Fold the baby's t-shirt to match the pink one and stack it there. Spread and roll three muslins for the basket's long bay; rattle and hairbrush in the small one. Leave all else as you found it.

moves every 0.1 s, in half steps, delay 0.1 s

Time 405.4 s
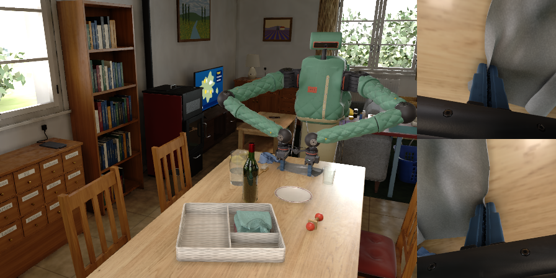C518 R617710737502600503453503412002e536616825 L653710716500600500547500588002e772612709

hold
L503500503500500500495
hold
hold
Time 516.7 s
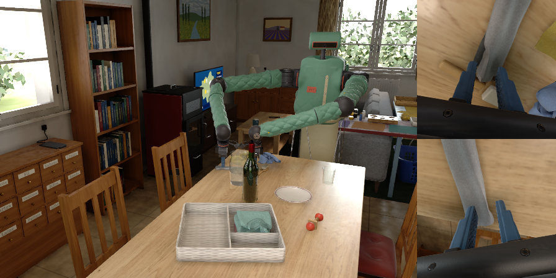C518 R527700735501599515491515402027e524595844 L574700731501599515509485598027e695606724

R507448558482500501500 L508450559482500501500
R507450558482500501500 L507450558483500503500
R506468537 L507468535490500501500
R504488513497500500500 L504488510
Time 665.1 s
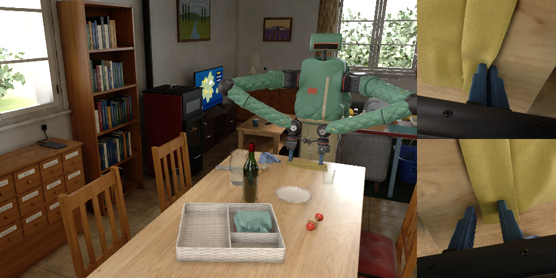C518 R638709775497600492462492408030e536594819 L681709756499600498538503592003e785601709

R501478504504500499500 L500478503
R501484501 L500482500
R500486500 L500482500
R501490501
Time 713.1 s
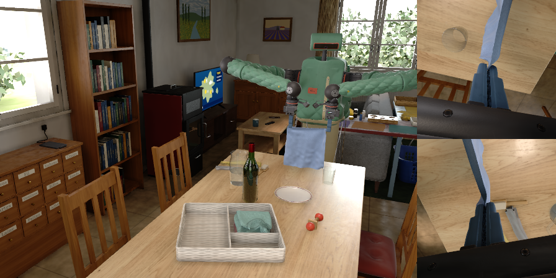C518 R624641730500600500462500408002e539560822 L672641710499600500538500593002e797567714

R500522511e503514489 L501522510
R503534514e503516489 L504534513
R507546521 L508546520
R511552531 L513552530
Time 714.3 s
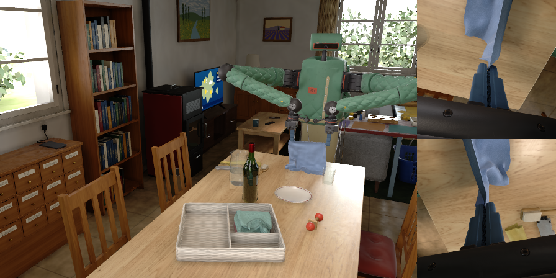C518 R632670753499600497462497407002e536572823 L681670733499600498538503593002e801579713

R520552554493500504500e500530492 L521550555492500503500e496530496
R520552554490500504500e501530490 L521552555490500504500e493534499
R521552555489500506500e501534490 L521552555490500504500e492536494
R521554555489500506500e503544489 L523554554487500504500e493540493
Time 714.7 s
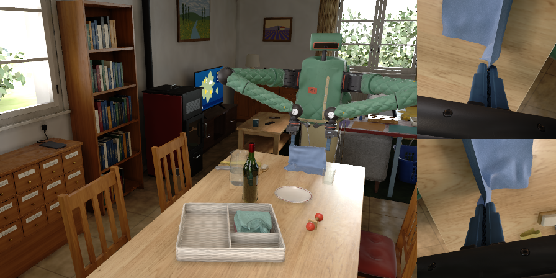C518 R637682764496600491462490408002e536577822 L686682744496600491537510592002e801585713

R520550551487500504500e501542490 L520550551486500506500
R520552554486500506500 L521552555486500506500
R518552552486500506500 L521550552486500506500
R520556554484500507500 L521554552486500506500
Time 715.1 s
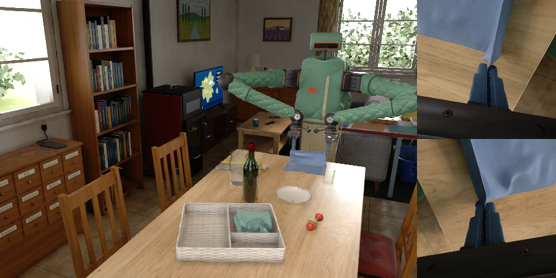C518 R641693775493598482463480409002e536586820 L690693755492598481537520591002e799594712

R520550548484500507500 L520550548486500506500
R517548545487500507500 L518548544486500506500
R513542538490500504500 L516542538487500504500
R510532530492500503500 L510532530492500503500e480536500
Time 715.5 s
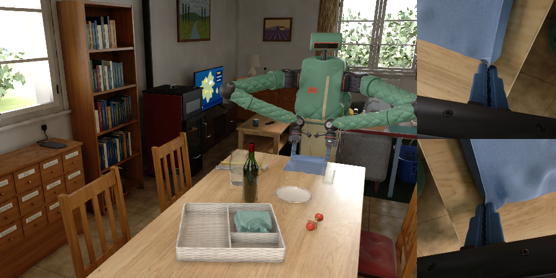C518 R645703783489595473464470412002e538600817 L694703764489596473536529589002e797607712

R506520520494500503500e507522493 L507520518496500501500
R504514513 L506512511496500501500
R503504506499500501500 L504504507
hold
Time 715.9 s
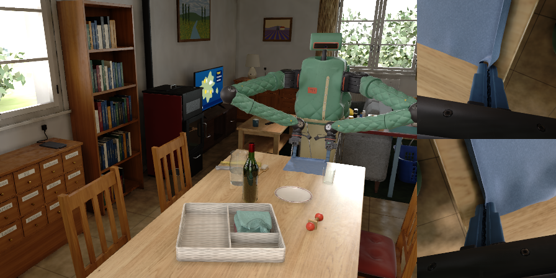C518 R647708788487594468464466413002e540606815 L695709768487594468535534587002e794613712

hold
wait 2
L499498501
L497498503
L497498503
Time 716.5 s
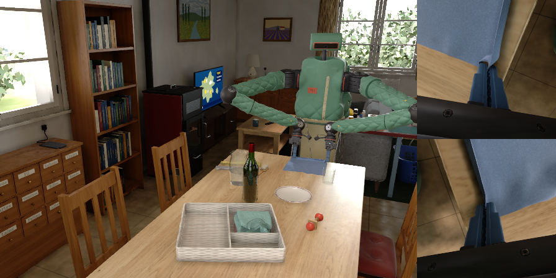C518 R647709788487594468465465413002e540607815 L695709768487594468535535587002e794614712

hold
hold
R500502506500500500510 L501500504500500500510
R501502510500500500514 L503500508500500500514
R503502511 L504500510
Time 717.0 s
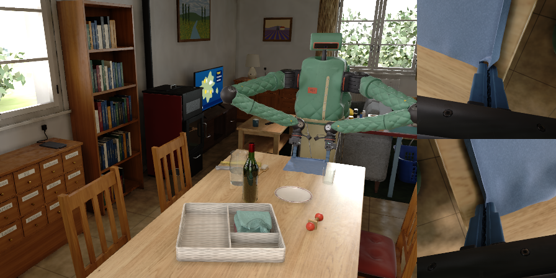C518 R647709788487594468465465413002e540607815 L695709768487594468535535587007e793614712

R504502510500500500514 L504502513501500499509
R506496511504500499500 L506498514504500499500
R507490516510500496509 L507492518510500496509
R503470508516500493500 L503472511517500494500
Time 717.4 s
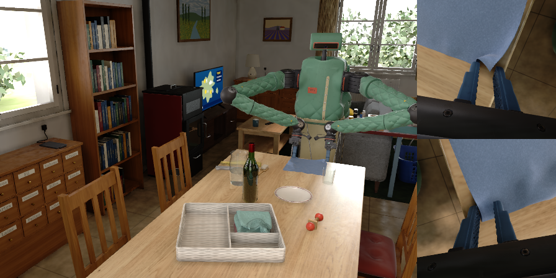C518 R647709789487594469464466413023e540608815 L696709770487594469535534587022e793614712

R500454500520498492500 L497454500521500493500
R500462497516500493500 L497464497516500493500
L499486499
Re501494499
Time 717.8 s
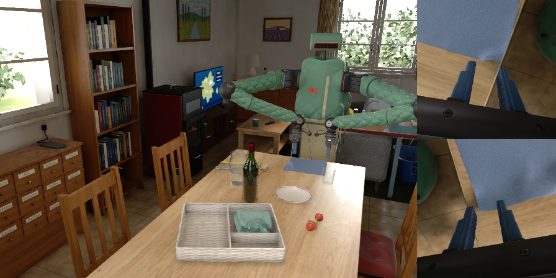C518 R648702790492598480463478410029e538600817 L696702771492598480537521590030e796607712

R499498501
hold
hold
hold
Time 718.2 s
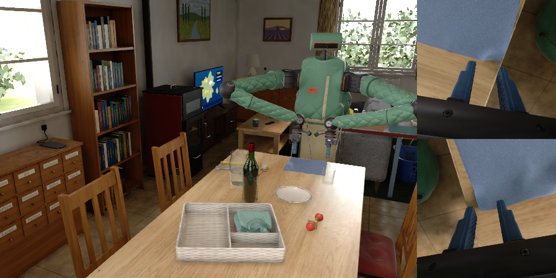C518 R647702790492598481463479410029e538599817 L696702770492598481537521591030e796607712

R500500503
R497500503
R497500503
hold
hold
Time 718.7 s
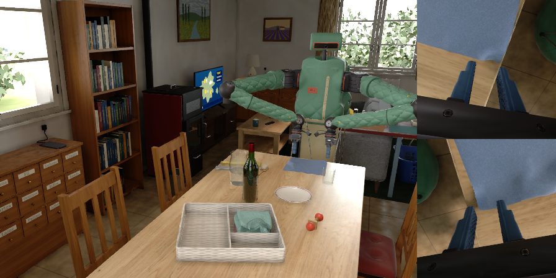C518 R647702790492598481463479410029e538599817 L696702770492598481537521591030e796607712

hold
R496496493 L496494493
R490492482503500500500 L487490482503500500500
R482486465504500499500 L475488466504500499500e494472494
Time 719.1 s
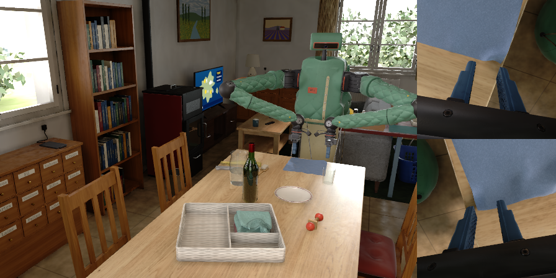C518 R646702789492598481463479409029e538599818 L695702769492598481537521591030e796607712

R475484446506500497503 L466486452506500497503e489470494
R469486438506500497500 L459486442506500497500e487468493
R468488434506500497503e497468503 L459488436506500497500e493482496
R468492434506500497500 L460492438506500497500e486480494
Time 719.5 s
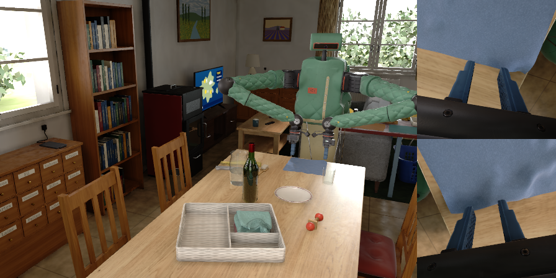C518 R641700777494599485463484409033e536593819 L688700758494599485537516591033e794601711

R468494431506500497500 L462494436507500499500e484482496
R469498432506500497500 L462498434508500497500e480484494
R472500432506500497500 L465500434507500496500e477492494
R475508429506500497503 L465508434506500497503e477502494
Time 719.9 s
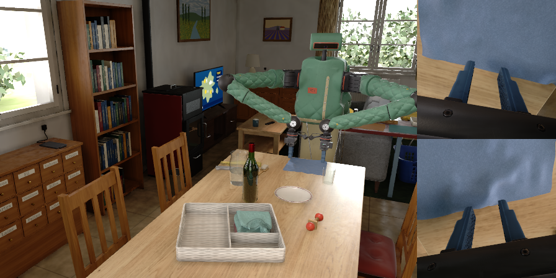C518 R634700762496599490462489408033e536588819 L679700744496600491538510592033e791597710

R477512426506500497500 L466512432506500497500e472504494
R480524438507500499500 L472524441506500497500e469512494
R486528452506500497500 L477528455506500500500e473516496
R492530475 L487530473503500500500e483522497
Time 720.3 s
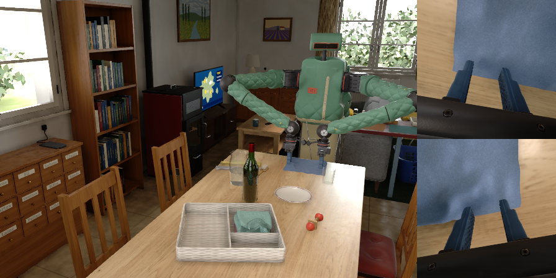C518 R629703749498600495462494408036e539588815 L673703731499600495538505592036e787597709

R493524487501500499500 L494524486501500499500e484524499
R497516497 L497516497e487518499
R500514500 L500512500e490514499
R501512501 L501510501e490510499
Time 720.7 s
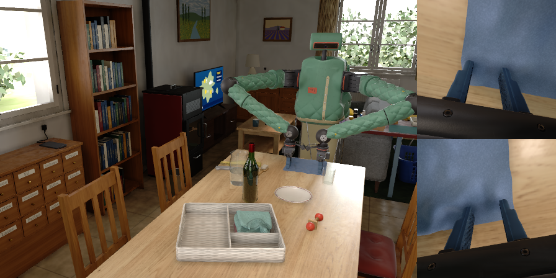C518 R628708744499600497462497407036e540592813 L671709727499600498538502592036e784600709

R501506501 L500508503
R500502503
hold
R500502503500500500496 L501502501500498500496
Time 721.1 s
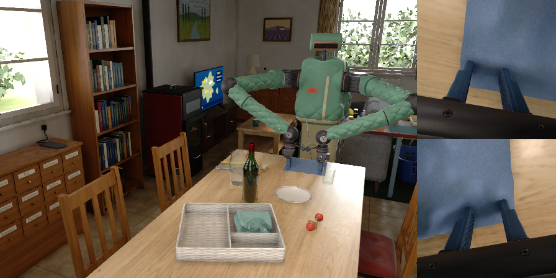C518 R628710744499600497462497407036e541593813 L671710727499600498538503592036e784600709

hold
hold
R501500501499500501500
R501500501499500501496 L500500503499500501496
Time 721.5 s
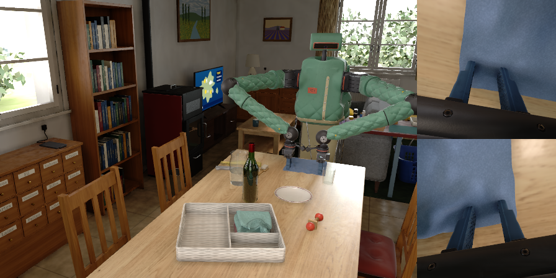C518 R628710744499600497462497407032e541593813 L671710727499600498537502593032e784601709

hold
R500500503500500500497 L501500501499500501497
hold
hold
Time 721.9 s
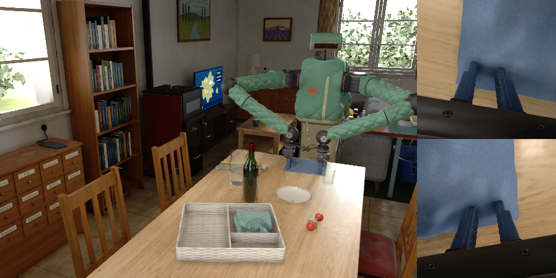C518 R628710744499600497462497407025e541593812 L671710727499600498537503593025e784601709

R499500501499500501497 L499500501499500499497
hold
hold
R500500503499500499496 L501500501500500500496
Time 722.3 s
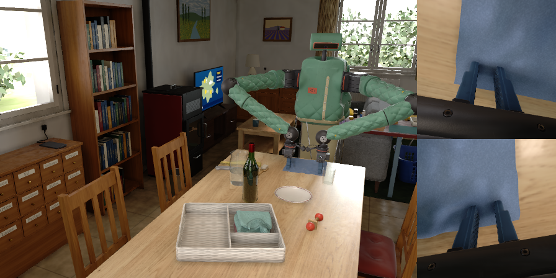C518 R628710744498600497462497407023e541593812 L671710727499600498537503593023e784601709

hold
hold
R501500501500500500495 L500500503499500501495
hold
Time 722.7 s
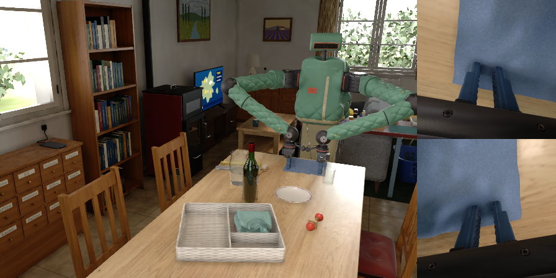C518 R628710744499600497462497407014e541593813 L671710727499600498537502593014e784601709

hold
R500500503499500501496 L501500501500500500496
hold
L500500503500500500497
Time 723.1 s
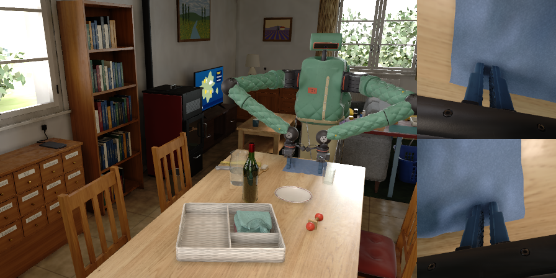C518 R628710744499600497462496407009e541593813 L671710727499600498537503593010e784601709

hold
L500500503500500500506
hold
hold
hold
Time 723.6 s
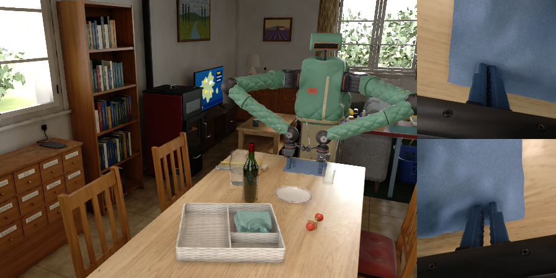C518 R628710744498600497462496407009e541593812 L671710727499600498537502593006e784601709

R500500503500500500503 L501500501499500499497
R500500503500500500503
R500500503500500500503
R500500503500500500503 L500500503499500501505
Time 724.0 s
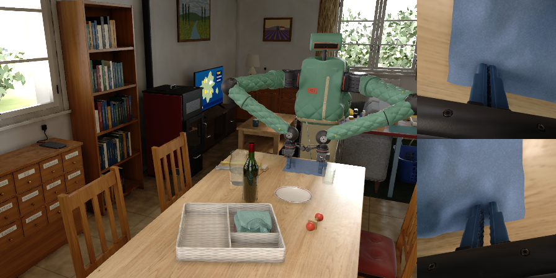C518 R628710744499600497462496407009e541593812 L671710727499600498537502593002e784601709

R501500501500500500503
R501500501500500500497
R500500503
R500500503500500500504
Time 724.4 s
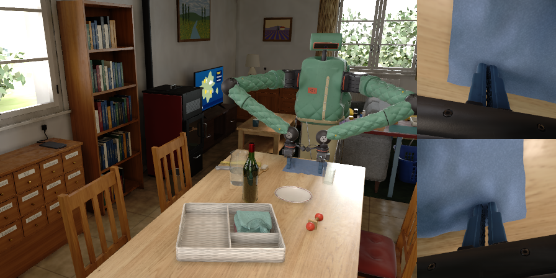C518 R628710744499600497462497407003e541593812 L671710727499600497537503593004e784601709

R500500503500500500495 L500500503500500500495
hold
hold
hold
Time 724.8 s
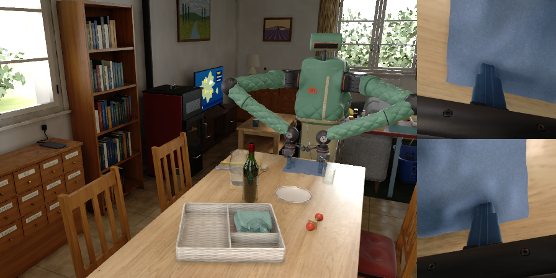C518 R628710744499600497462497407000e541593812 L671710727499600497537503593000e784601709

hold
R500498503
R500496503 L500496503
R501486504 L501488504
R503478506 L503478506
R501482504 L503482506
hold
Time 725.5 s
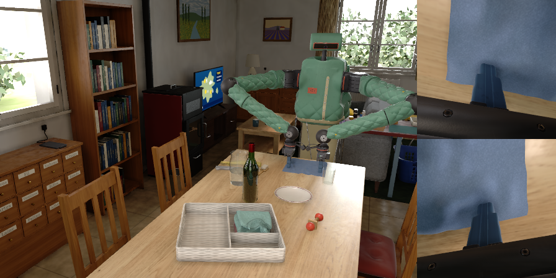C518 R628709745499600497462497407000e540592813 L671709727499600497537503593000e785600709

hold
hold
hold
R497498497500500500513 L497496497501500499513
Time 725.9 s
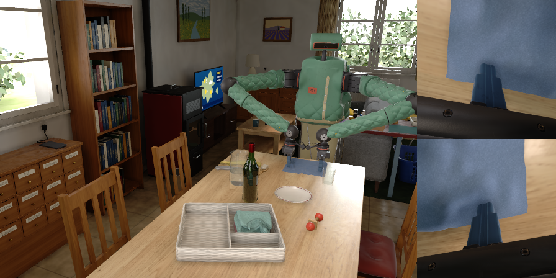C518 R628708745499600497462497407000e540592813 L671708727499600497537503593000e785600709

R497498492501500499525 L496496490501500499525
R496498487 L494498489503500500500
R494498489503500500535 L494500489503500500535
R494498489503500500500 L496498487
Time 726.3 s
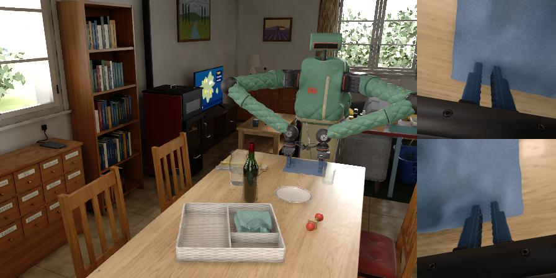C518 R628708743499600498462498407014e541592813 L671707726499600498537502593014e785600709

R497500489501500499500 L496498490501500499500
R497504494 L497504494
R500510500 L497510500
R500512503 L500512503
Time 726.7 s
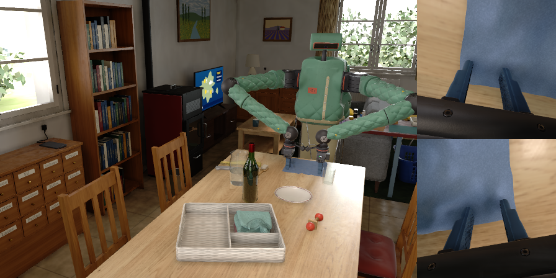C518 R626708740500600499462500407037e541593812 L670708723500600500537500593037e784600709

R500508503 L501508501
R499502501500500500500 L501504501
hold
R501500501500500500496 L500500503500500500496
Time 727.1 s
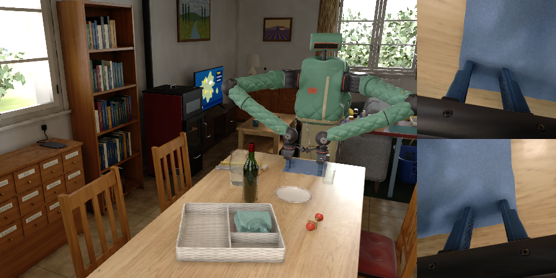C518 R626710741500600500462500407037e541594812 L670710723500600500537500593037e783601709

hold
hold
hold
hold
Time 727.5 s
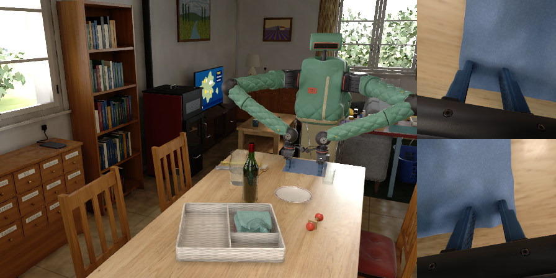C518 R626710740500600500462500407034e542594812 L670710723500600500537500593037e783601709

hold
hold
hold
R499500501500500500496 L501500501500500500496
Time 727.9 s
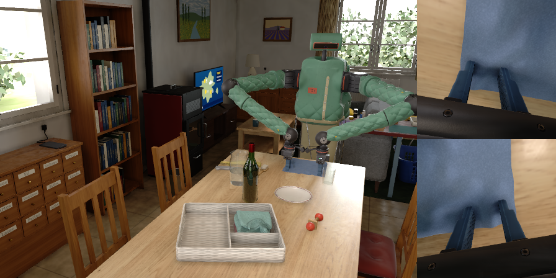C518 R626710740500600500462500407034e541594812 L670710723500600500537500593034e783601709

hold
hold
hold
L500500503
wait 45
R500500503500500500496 L500500503500500500496
hold
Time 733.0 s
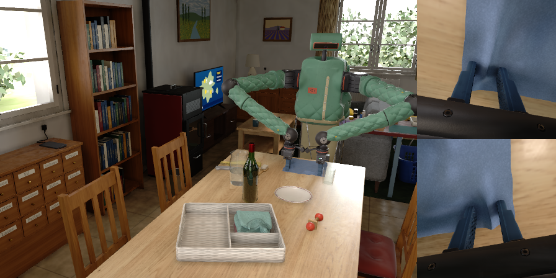C518 R626710740500600500462500407030e541594812 L670710723500600500537500593030e783601709

hold
hold
R500500503500500500497
hold
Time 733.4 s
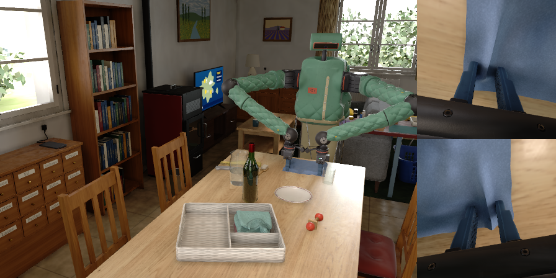C518 R626710740500600500462500407026e541594812 L669710723500600500537500593026e783601709

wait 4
R500500503500500500503
hold
hold
R501500501500500500497
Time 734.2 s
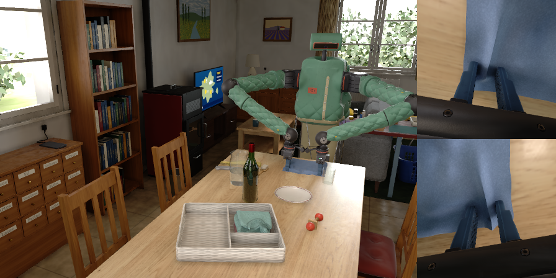C518 R626710740500600500462500407026e541594812 L669710723500600500537500593026e783601709

hold
hold
R500500503
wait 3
R500500503500500500503
hold
hold
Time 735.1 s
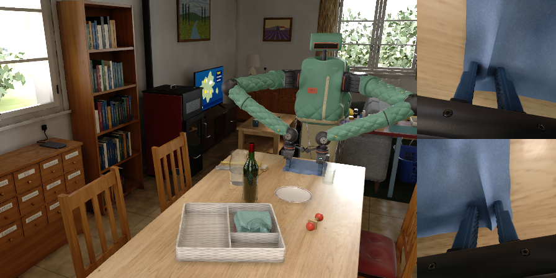C518 R626710740500600500462500407023e542594812 L669710723500600500537500593026e783601709

hold
R500500503500500500497
hold
hold
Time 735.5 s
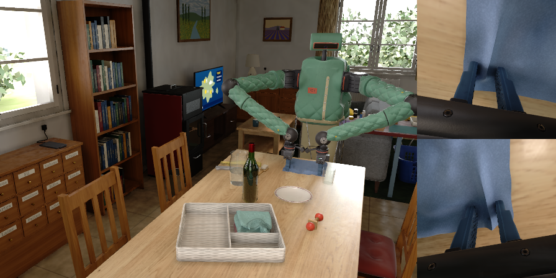C518 R626710740500600500462500407025e542594812 L669710723500600500537500593026e783601709

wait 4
R500500503500500500503
hold
hold
R500500503500500500497
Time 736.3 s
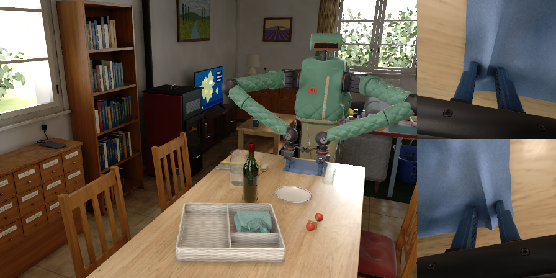C518 R626710740500600500462500407026e542594812 L669710723500600500537500593026e783601709

hold
hold
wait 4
R500500503500500500503
hold
